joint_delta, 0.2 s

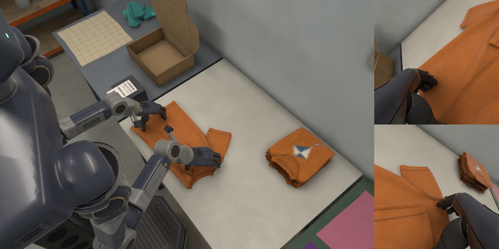R joints 6 -9 -33 95 -33 -63 52, 397 -102 16, -1 1 -100, 95 -32 -1, 96, tips 15 -13 123, 21 103 125, 4 107 125, -13 103 122, -27 100 105. L joints 13 -23 -12 106 -1 -48 -5, 358 172 17, -2 0 -100, -100 4 2, 84, tips 15 4 124, 21 -96 125, 4 -95 125, -13 -95 122, -28 -95 107. Torso joints 668. Base. Camera 126 -515 1046, 27 48 -83, 80 -60 -8

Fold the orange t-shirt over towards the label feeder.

R501492507502507510480500t500499499i500502500m499504500r500502500l499504498 L502500497498494498507512t500507499i500496499m500492500r500496500l500498500 B500500500
